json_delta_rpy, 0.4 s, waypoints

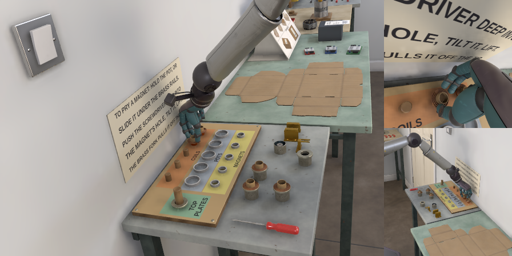R 760 -96 28, -1 0 -100, 82 -57 -1, 27, tips 14 24 124, 24 67 125, 6 66 124, -10 42 59, -22 41 54. Base. Camera 241 773 554, 46 -77 -44, -88 -44 -15

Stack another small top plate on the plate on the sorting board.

{"arm": {"position": {"x": -1.9, "y": 0.5, "z": 21.8}, "rotation": {"roll": 0.0, "pitch": 0.1, "yaw": 0.5}, "grip": 0.30, "thumb": {"thumb_x": 1.0, "thumb_y": 0.0, "thumb_z": 0.0}, "index": {"index_x": 0.0, "index_y": 1.0, "index_z": 0.0}, "middle": {"middle_x": 0.0, "middle_y": 1.8, "middle_z": 0.8}, "ring": {"ring_x": -0.1, "ring_y": -1.9, "ring_z": 4.8}, "little": {"little_x": 0.6, "little_y": -2.2, "little_z": 5.0}}, "base": {"forward": -0.1, "left": 0.0, "turn_left": 0.0}}
